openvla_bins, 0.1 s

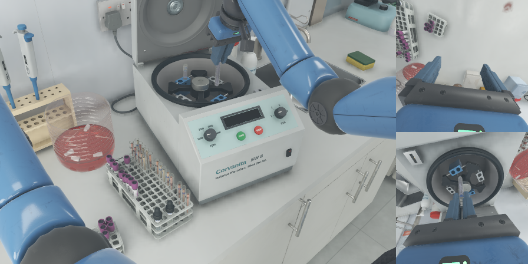R 53 -189 947, -21 52 83, -87 29 -40, 11. L -337 89 643, -4 77 64, -76 39 -52, 94. Camera 743, 4 -77 -64

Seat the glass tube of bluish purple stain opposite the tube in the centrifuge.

128 134 134 128 128 128 21 128 128 128 128 128 128 255
